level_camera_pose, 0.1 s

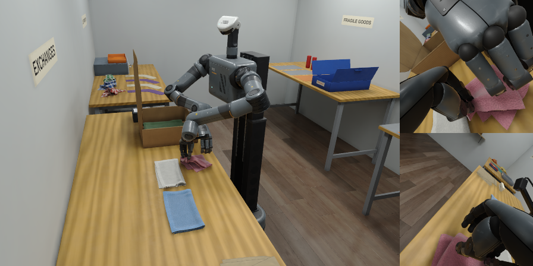R 47 755 1472, 1 100 -1, 26 -1 -97, 31, tips 17 23 124, 26 70 125, 6 71 125, -15 70 121. L -51 783 1445, 0 100 0, 27 0 -96, 0, tips 17 -35 124, 24 -52 125, 6 -52 126, -13 -48 121. Base. Camera 860, 1 41 91, 100 -1 0
R512689618501600499526499403031t500500500i500500500m500500500r500500500 L487696611500600500527500404000t500500500i500500500m500500500r500500500 B500500500

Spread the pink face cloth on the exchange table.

R512688618501600499526499403031m500501500 L488697609501600498527498404000t505465483i498524488m500512494
